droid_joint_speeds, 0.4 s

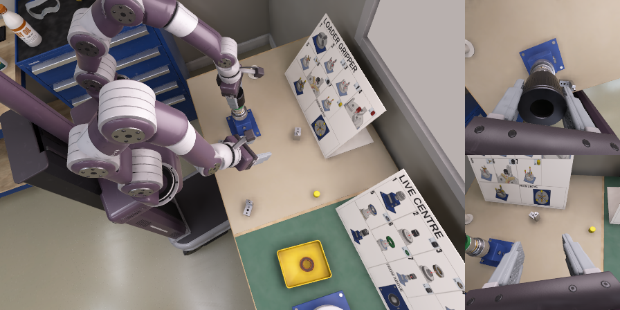R joints 20 -10 47 134 147 37 6, 372 -227 255, 68 10 -73, 14 -99 0, 62. L joints -30 28 19 98 0 36 168, 408 -10 223, 0 1 -100, -68 -74 0, 58. Torso joints 839. Base. Camera 242 -560 1085, 6 39 -92, 87 -48 -15

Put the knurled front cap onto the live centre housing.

[0.00, 0.00, 0.00, 0.00, 0.00, 0.00, 0.00, 0.34, 0.00, 0.18, 0.10, -0.06, 0.00, -0.22, 0.01, 0.49, 0.000, 0.000, 0.000, 0.000]
